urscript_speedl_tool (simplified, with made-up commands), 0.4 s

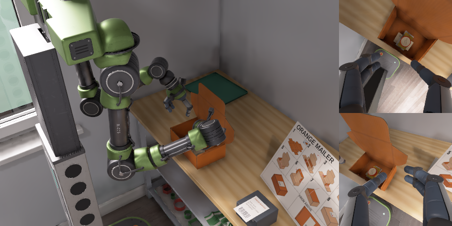R 123 1035 1236, 38 64 67, 88 -2 -48, 37, tips 0 -28 146, 12 27 147, -12 27 147. L -17 1043 1390, 7 98 16, 85 3 -53, 66, tips 0 42 145, 12 -40 146, -12 -41 146. Base. Camera 1296, -4 60 80, 100 6 0

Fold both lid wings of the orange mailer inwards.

right: speedl(in_tool([-0.029, 0.054, 0.069, 0.11, 0.13, -0.06]), a=5)
right: rq_move(179)
right: set_thumb([0.000, 0.000, 0.000])
right: set_index([0.000, 0.000, 0.000])
right: set_middle([0.000, 0.000, 0.000])
left: speedl(in_tool([0.110, -0.125, 0.100, -0.45, 0.53, 0.94]), a=5)
left: rq_move(159)
left: set_thumb([0.000, -0.018, 0.000])
left: set_index([0.000, 0.015, 0.000])
left: set_middle([0.000, 0.015, 0.000])
set_base([0.000, 0.000, 0.000])
